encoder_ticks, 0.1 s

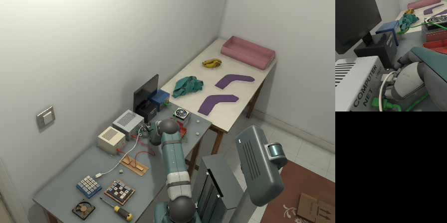R joints 96 62 90 -33 71, 17 -723 45, 50 -67 -55, -82 -56 -7, 18, tips 15 23 124, 15 70 125, 6 44 76. Torso joints 617. Base. Camera 396 516 1388, -29 -68 -68, -95 30 10
3144,2748,3073,1675,2859,18,15,23,124,15,70,125,6,44,76,617,0,0,2048

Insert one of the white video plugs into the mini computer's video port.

3154,2723,3116,1656,2859,18,16,23,124,15,71,125,6,44,76,617,0,0,2048
